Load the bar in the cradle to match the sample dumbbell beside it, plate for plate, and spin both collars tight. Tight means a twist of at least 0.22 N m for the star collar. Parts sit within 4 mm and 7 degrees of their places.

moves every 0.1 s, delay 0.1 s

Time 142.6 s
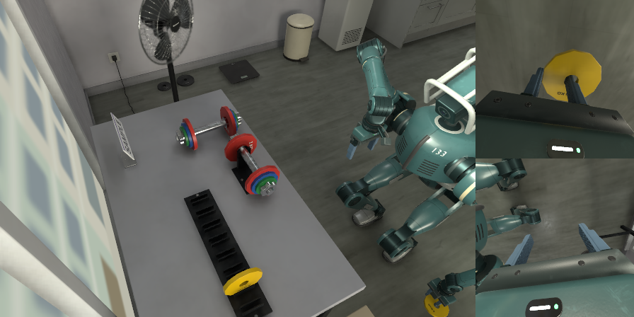C549 R613714443500600500411500455090e625656518 L737901374500600500533500406043e757774370

R500479500e500479500 L500477499e501478501
R500479500e500479500 L500477499e501478501
R500480500e500479500 L500478499e501478501
R500478501e500479500 L500477499e502477500
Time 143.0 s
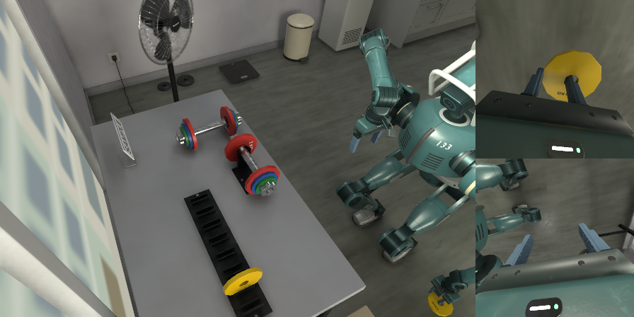C549 R613705443500600500411500455090e625647518 L737892374500600500533500406043e757765370

R500479501e500479500 L500477499e502478500
R499480500e500479500 L500477500e501478501
R499479500e500478500 L500477499e501477501
R500478500e500478500 L500476499e502477500
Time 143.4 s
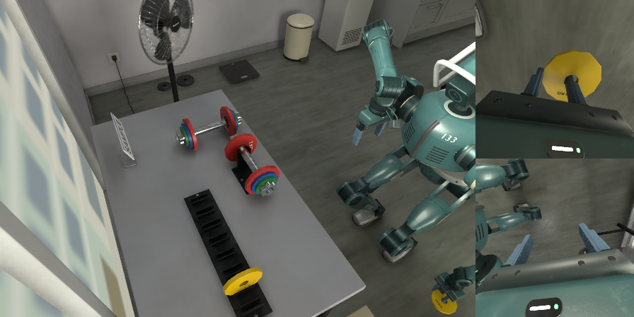C549 R613695443500600500411500455090e625635518 L737882374500600500533500406043e757753370

R500478501e500479500 L499477499e502477500
R500480500e500479500 L500478500e501479501
R500479500e500478500 L500478500e501478501
R500479500e500478500 L500477499e502477501
